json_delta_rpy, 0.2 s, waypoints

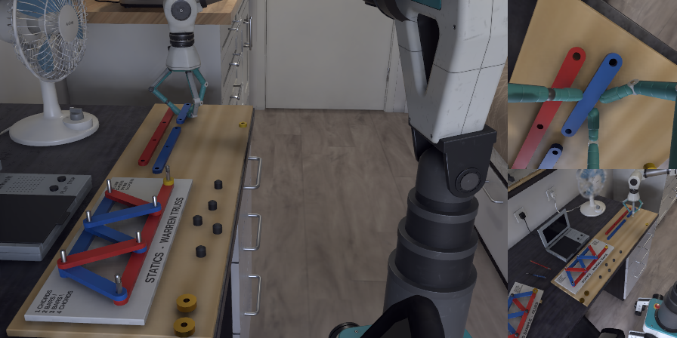R 421 -559 -6, 0 0 -100, -97 24 0, 22, tips 0 -20 167, 13 9 166, -13 9 166. Base. Camera 495 778 513, -16 -88 -44, -98 19 0

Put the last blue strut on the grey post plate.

{"arm": {"position": {"x": 2.0, "y": 4.8, "z": 30.3}, "rotation": {"roll": 0.1, "pitch": 0.1, "yaw": -2.0}, "grip": 0.04, "thumb": {"thumb_x": 0.0, "thumb_y": 4.8, "thumb_z": -1.8}, "index": {"index_x": -2.4, "index_y": -3.4, "index_z": -1.6}, "middle": {"middle_x": 1.0, "middle_y": -4.0, "middle_z": -1.0}}, "base": {"forward": 0.1, "left": 0.0, "turn_left": 0.0}}
